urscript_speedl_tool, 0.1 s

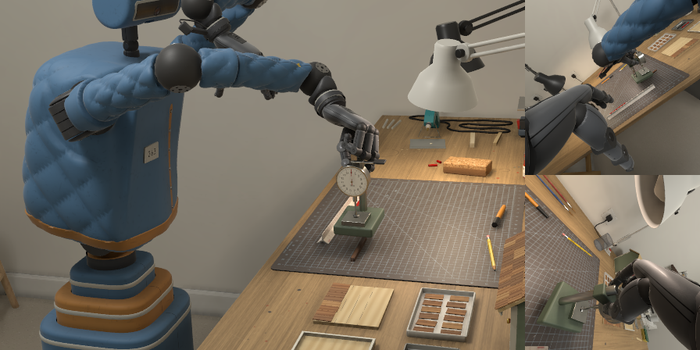R 164 504 1660, -10 90 -43, 78 -19 -59, 6, tips 16 30 123, 25 61 125, 6 45 64, -14 43 56. L -59 388 1911, 0 100 0, -95 0 31, 96, tips 17 13 122, 29 -106 123, 6 -107 125, -18 -107 121. Camera 668, -1 29 96, 100 5 0

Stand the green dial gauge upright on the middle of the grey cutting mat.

speedl(in_tool([0.139, 0.028, -0.057, -0.25, 0.17, -0.69]), a=5) # right
rq_move(255) # right
set_thumb([0.000, 0.000, 0.000]) # right
set_index([0.000, 0.000, 0.000]) # right
set_middle([0.000, 0.000, 0.000]) # right
set_ring([0.000, 0.000, 0.000]) # right
speedl(in_tool([0.000, 0.000, 0.000, 0.00, 0.00, 0.00]), a=5) # left
rq_move(0) # left
set_thumb([0.000, 0.000, 0.000]) # left
set_index([0.000, 0.000, 0.000]) # left
set_middle([0.000, 0.000, 0.000]) # left
set_ring([0.000, 0.000, 0.000]) # left
